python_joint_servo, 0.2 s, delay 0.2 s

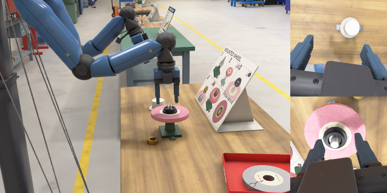R joints 6 28 84 0 -112 85, 592 -266 146, 1 0 -100, -100 1 -1, 60. L joints -15 16 117 0 -111 9, 540 92 230, 36 -10 -93, -12 -99 6, 94. Torso joints 802. Base. Camera 444 -1521 597, 5 94 -33, 100 -6 -3
right.servo_j([0.099, 0.491, 1.468, 0.002, -1.947, 1.478])
right.gripper.move(0.060)
left.servo_j([-0.263, 0.276, 2.046, -0.001, -1.937, 0.155])
left.gripper.move(0.094)
torso.move(0.802)
base.move(0.000, 0.000, 0.000)

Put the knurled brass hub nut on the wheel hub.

right.servo_j([0.179, 0.397, 1.595, 0.003, -1.955, 1.696])
